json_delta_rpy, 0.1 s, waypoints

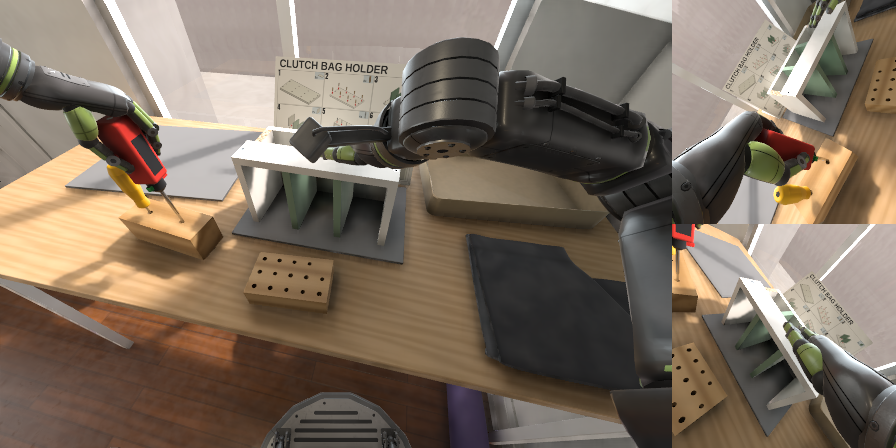R 408 -28 196, 11 3 -99, 94 31 12, 29, tips 56 104 74, 27 143 97, 4 153 102, -18 145 98, -40 123 85. L 468 339 226, 8 4 -100, -69 72 -3, 27, tips 40 -29 121, 16 -76 126, 4 -66 124, -12 -63 121, -28 -88 110. Base. Head 0 47. Camera 100 1 454, 68 0 -73, 0 -100 0

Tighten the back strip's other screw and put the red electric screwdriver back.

{"right": {"position": {"x": 1.1, "y": -0.4, "z": -0.7}, "rotation": {"roll": 0.1, "pitch": 0.0, "yaw": -0.5}, "grip": 0.29, "index": {"index_x": 0.1, "index_y": -1.0, "index_z": -0.3}, "middle": {"middle_x": 0.0, "middle_y": 0.1, "middle_z": -0.2}, "ring": {"ring_x": 0.0, "ring_y": -0.2, "ring_z": 0.3}, "little": {"little_x": 0.0, "little_y": 0.1, "little_z": -0.1}}, "left": {"position": {"x": -2.5, "y": -1.8, "z": -6.2}, "rotation": {"roll": 0.4, "pitch": 0.4, "yaw": 0.1}, "grip": 0.13, "thumb": {"thumb_x": -7.4, "thumb_y": -25.3, "thumb_z": -8.1}, "index": {"index_x": 3.5, "index_y": 21.3, "index_z": -4.6}, "middle": {"middle_x": 0.4, "middle_y": 5.1, "middle_z": -1.9}, "ring": {"ring_x": 0.0, "ring_y": 1.0, "ring_z": 0.0}, "little": {"little_x": -0.1, "little_y": 0.1, "little_z": 0.0}}, "base": {"forward": 0.0, "left": 0.2, "turn_left": 0.0}, "head": {"pan": -0.1, "tilt": -0.1}}
